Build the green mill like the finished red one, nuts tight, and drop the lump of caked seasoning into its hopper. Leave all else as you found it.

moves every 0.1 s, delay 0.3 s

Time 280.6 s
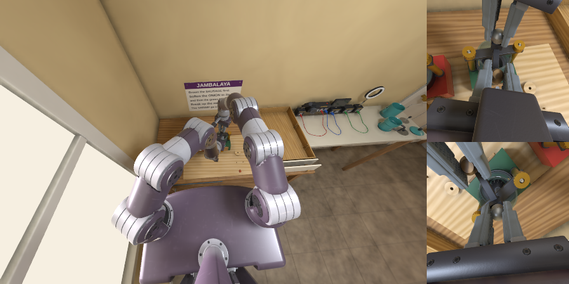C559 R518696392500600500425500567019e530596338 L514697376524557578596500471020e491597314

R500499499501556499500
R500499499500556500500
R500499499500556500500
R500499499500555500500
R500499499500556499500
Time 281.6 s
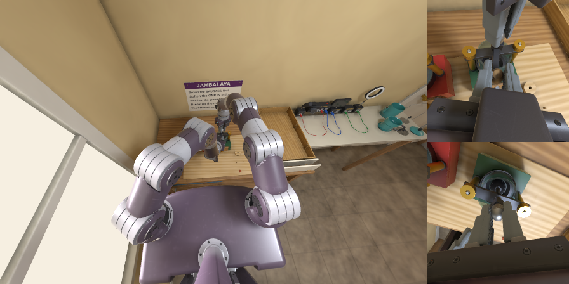C559 R518696392500600500587500550019e530596338 L514697376523558578596500471020e491597314

hold
hold
hold
hold
R499499498501486500500
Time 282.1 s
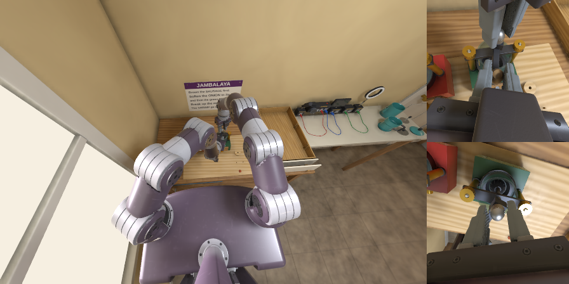C559 R519696392500600500588500548030e530596338 L514697376523558578596500471020e491597314

R499499498501464500500
R499499499500449500500
R500499499500445500500
R500499499500444500500
R500498499500444500500
R500498498500445500500
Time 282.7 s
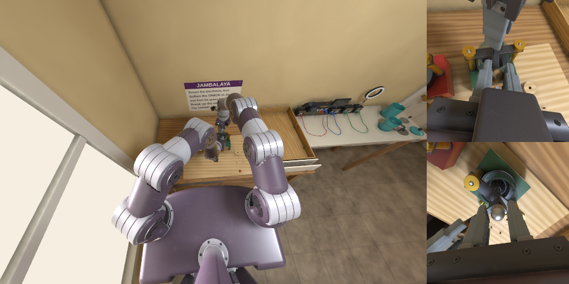C559 R518696392500600500541500591030e530596338 L514697376523558578596500471020e491597314

R500499498500444500500
R499499498500444500500
R499499499499444500500
R499499499499444500500
R500499499500445501500
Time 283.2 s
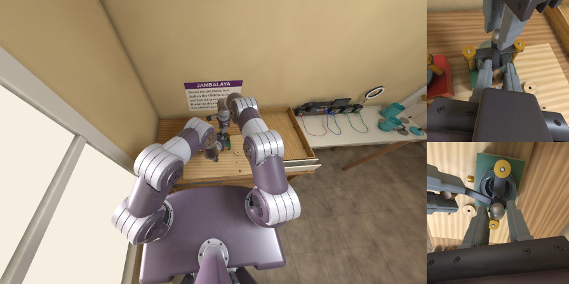C559 R518696392500600501444499583030e530595338 L514697376523558578596500471020e491597314

R500499499500444501500
R500499498500445500500
R499499498500444500500
R499498499500444500500
R499499499500444500500
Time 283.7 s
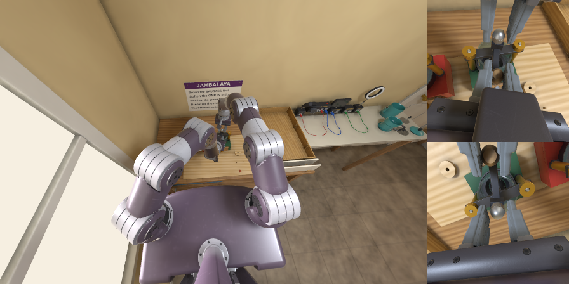C559 R519696392499600500400499495030e530596338 L514697376523558578596500471020e491597314

R500499499500445500500
R500499499500444500500
R500498499500445501500
R499499498500445501500
R499499498501444500500
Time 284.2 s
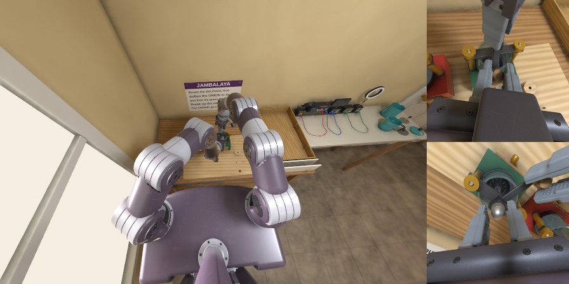C559 R519696392500600500453500412030e530596338 L514697376523558578596500471020e491597314

R499499499501444500500
R500498499500444500500
R500499499500444500500
R499499499500444500500
R499499499500445501500
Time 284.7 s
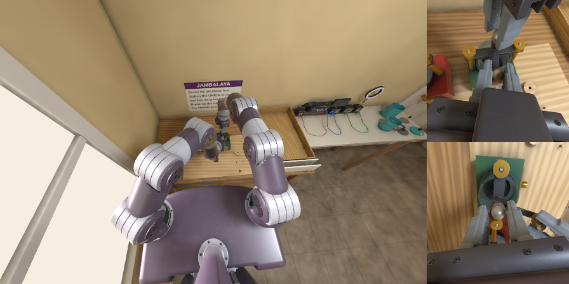C559 R518696392500600500550500413030e530596338 L514697376523558578596500471020e491597314

R500498498500445501478
R500499498500458500500
R499499499501480500500
hold
hold
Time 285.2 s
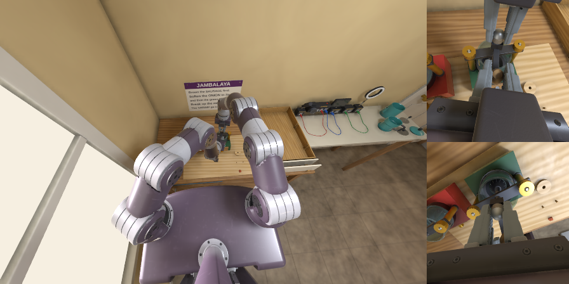C559 R518696392500600500600500490019e530596338 L514697376523558578596500471021e491597314

R500499499500514500500
R500499499500536500500
R499499499500551500500
R499499499500556499500
R499499499500555499500
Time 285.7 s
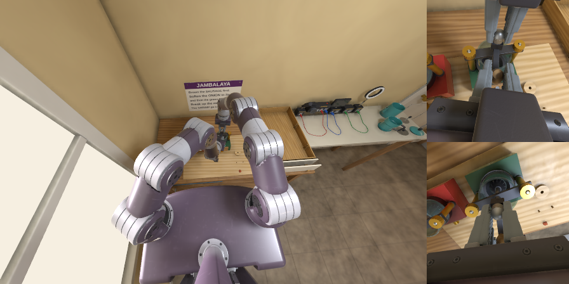C559 R519696392499600500596501471019e530596338 L514697376523558578596500471021e491597314

R499499499500555500500
R499499499500556500500
R500499499500556500500
R500499499500556500500
R499499499500556500500 L499500499
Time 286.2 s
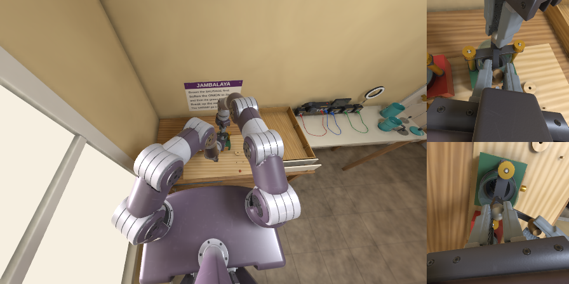C559 R518696392499600500525500403019e530596338 L514697376523558578596500471021e491597314

R499499499500556499500
R499499500499556500500
R499499500500556500500
R500499500500557500500
R500499500500557500500
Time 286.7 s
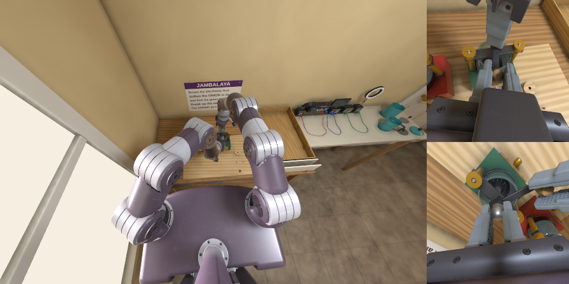C559 R518696392500600500431500427019e530596338 L514697376524557578596500471021e491597314

R499499500500556500500
R499499500501546500500 L500500499500500500497
R500499498500484500500 L500499499
hold
hold
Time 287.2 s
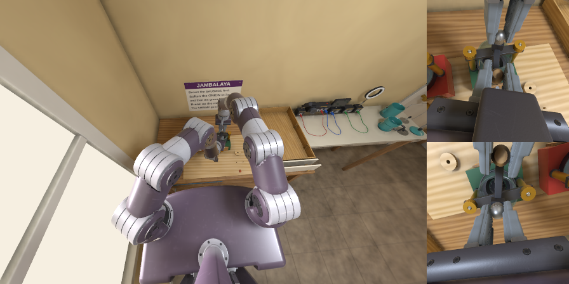C559 R519696392500600501401500516020e530596338 L514697376523558578596500471021e491597314

hold
hold
R500499498500508500500
R500499498500516500500
R499499499500520500500
R499499499500520500500
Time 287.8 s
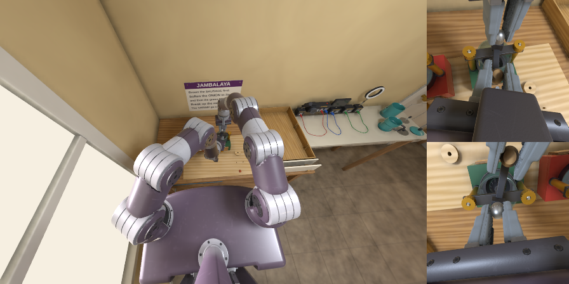C559 R519696392500600500401500488019e530595338 L514697376524558578596500471021e491597314

R499499499500520500500
R499499499500520500500
R499499499500520500500
R499499499500520500500
R499499499500520500500
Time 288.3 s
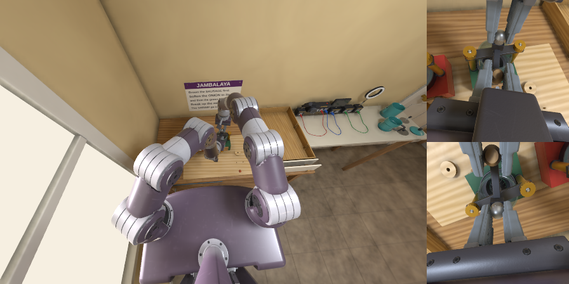C559 R519696392500600500403500523020e530596338 L514697376523558578596500471020e491597314

R500499499501519500500
R500499498501512500500 L500499499
R499499498
hold
hold
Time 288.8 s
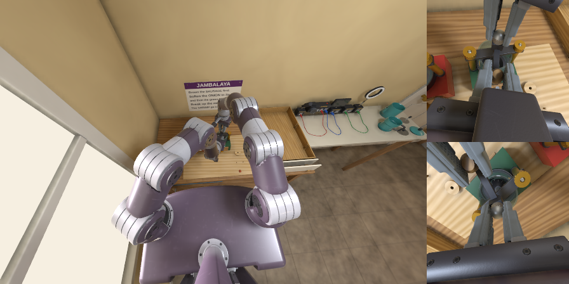C559 R519696392500600501416499554019e530595338 L514697376523558578596500471021e491597314

L500499499500500500530
hold
hold
hold
L499498497
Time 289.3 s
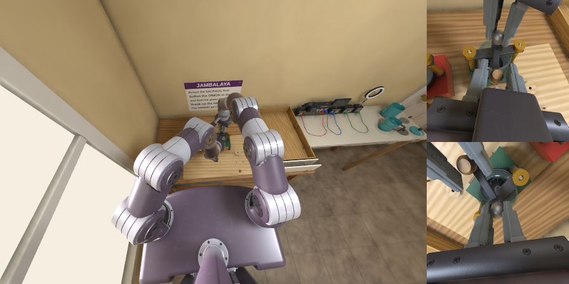C559 R519696392500600501417500556019e530595338 L514697376523558578596500471051e491597314

L498495494
L496491489
L494487482
R500499499500500500521 L490483479
L486479480500499500500
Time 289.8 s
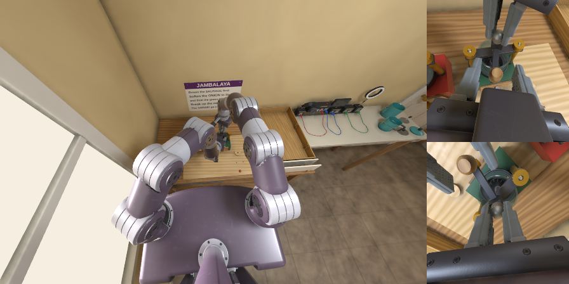C559 R519696392500600500417500556019e530595338 L513695374523558578596500471051e491595313

R499496498 L479477485500497500500
R499489499 L470475492501495500500
R501483496501502501500 L463473499500494500500
R504478491502505503500 L458471504500493500500
R509479482503511505500 L456471506500493500500
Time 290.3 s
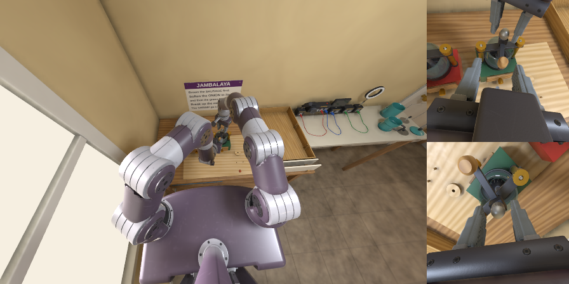C559 R519694392500600500417500556040e530594338 L504685366521558579597500475051e486583309

R515484472504517507500 L456471506500492500500
R521491464505522510503 L455471506501492500500
R523496460505525512500 L456470506501492500500
R524501459504527513500 L455470506500492501500
R523507461503527513500 L455470507500492501500
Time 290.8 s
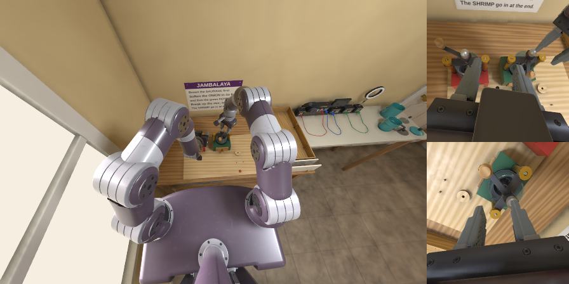C559 R525686381490599509433487573043e537577330 L482670369511558581599500487051e472569307

R522516463502527515500 L454470507500492500500
R519525467501527516500 L455470506500492500500
R516532469500526516500 L455471505500492501500
R515537470499526516500 L455470506500492501500
R516539470498526516500e521537486 L456471506500492500500
